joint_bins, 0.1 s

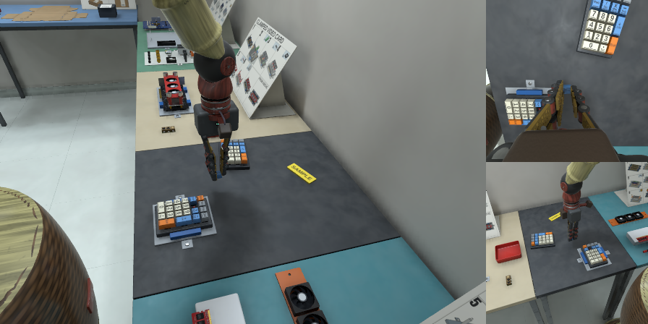R joints -22 14 41 93 0 31 -66, 517 193 79, 2 0 -100, 100 -4 2, 15. Torso joints 244. Camera 349 -346 552, 31 72 -62, 93 -37 5

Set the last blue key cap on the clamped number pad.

131 120 132 138 129 122 127 19 128
